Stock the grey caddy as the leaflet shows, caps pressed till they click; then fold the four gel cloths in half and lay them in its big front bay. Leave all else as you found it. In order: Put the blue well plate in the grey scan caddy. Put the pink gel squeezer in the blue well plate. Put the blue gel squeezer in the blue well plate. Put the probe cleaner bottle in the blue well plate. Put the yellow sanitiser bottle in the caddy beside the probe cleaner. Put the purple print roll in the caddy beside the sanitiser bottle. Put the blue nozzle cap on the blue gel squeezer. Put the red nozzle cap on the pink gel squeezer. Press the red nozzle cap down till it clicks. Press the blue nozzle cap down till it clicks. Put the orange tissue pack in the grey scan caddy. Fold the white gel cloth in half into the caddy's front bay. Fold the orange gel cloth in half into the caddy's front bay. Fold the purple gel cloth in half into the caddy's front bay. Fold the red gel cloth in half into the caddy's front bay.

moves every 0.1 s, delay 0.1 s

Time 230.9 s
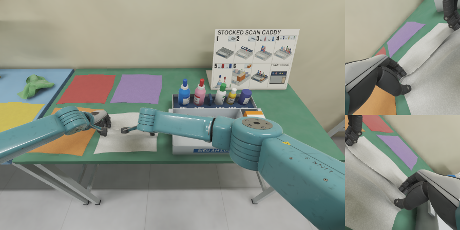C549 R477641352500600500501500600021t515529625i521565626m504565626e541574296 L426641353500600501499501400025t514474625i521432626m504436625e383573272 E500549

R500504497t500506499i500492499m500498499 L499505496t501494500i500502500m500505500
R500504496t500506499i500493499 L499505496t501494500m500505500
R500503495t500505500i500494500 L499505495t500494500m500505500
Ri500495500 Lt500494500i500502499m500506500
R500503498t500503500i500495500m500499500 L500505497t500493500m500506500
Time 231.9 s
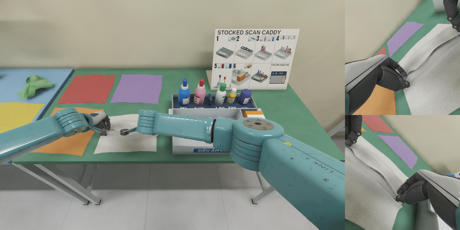C548 R477641350500600501501499600005t514540626i521557626m504564625e542575296 L426641351500600501499501400008t515464625i521434626m504448626e382573271 E500549

Rt502516493i499487495m501495498 Lt502476491i499513496m500506495
Rt504528487i499479491m501490496 Lt504467484i499520492m501510493
Rt505534482i498474488m501489496 Lt503470484i499517493m501512494
Rt505528484m500493497
Li500515494
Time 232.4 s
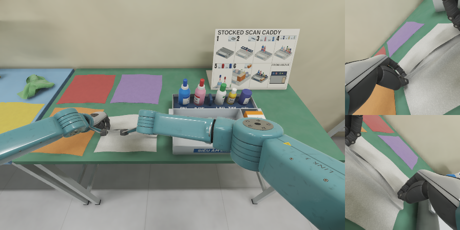C549 R477641351500600500501500600000t513548622i519553625m505556623e542575296 L426641351500600501499501400000t516456623i520441624m502450625e382573271 E500549

Lm503510495
Rt506525486
hold
Rt507522487i498483490
hold
R500500500500500500500i498483491
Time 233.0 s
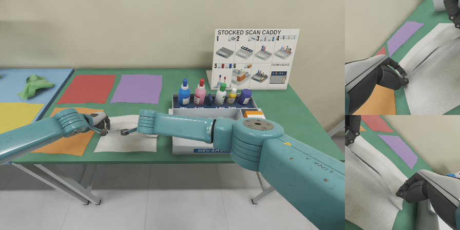C549 R477641350500600500501500600000t512552620i521547623m504558623e542575295 L426641351500600501499501400000t517456623i522441624m502451624e382573271 E500549

R500496501i498485492
R500492503
R500492511499500500500
R499494519t507521488
R499497524
